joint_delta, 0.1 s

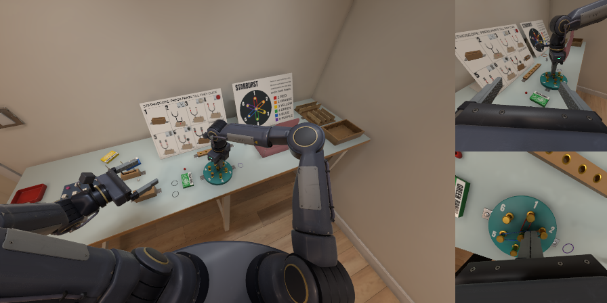R joints -4 65 43 75 121 -75 9, 515 36 49, 0 0 -100, 78 -62 0, 0. L joints 58 3 2 131 73 71 24, 367 301 204, 77 -59 -24, -63 -77 -12, 110. Torso joints 512. Base. Camera 51 1 673, 66 -1 -75, -1 -100 0

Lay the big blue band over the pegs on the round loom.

R500499498500497500501503 B500500500
